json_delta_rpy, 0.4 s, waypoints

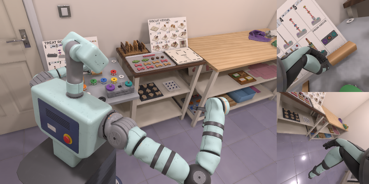R 430 -498 268, 0 0 -100, 100 0 0, 81, tips 13 -10 103, 18 89 104, 3 90 105. L 586 458 43, 19 -2 -98, -57 -82 -9, 7, tips 13 -29 104, 20 -49 105, 5 -49 104. Base. Camera -288 -478 942, 67 35 -65, 52 -85 8

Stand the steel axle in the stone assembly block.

{"right": {"position": {"x": -0.1, "y": -0.2, "z": -0.1}, "rotation": {"roll": 0.1, "pitch": 0.0, "yaw": 0.0}, "thumb": {"thumb_x": -0.1, "thumb_y": 0.1, "thumb_z": 0.0}, "index": {"index_x": 0.0, "index_y": -0.1, "index_z": 0.0}}, "left": {"position": {"x": 2.8, "y": -66.8, "z": 62.8}, "rotation": {"roll": 18.3, "pitch": 8.5, "yaw": -16.7}, "grip": 0.00, "thumb": {"thumb_x": 2.2, "thumb_y": -13.9, "thumb_z": -4.8}, "index": {"index_x": -1.7, "index_y": 8.5, "index_z": -3.1}, "middle": {"middle_x": -0.3, "middle_y": 5.2, "middle_z": -2.3}}}
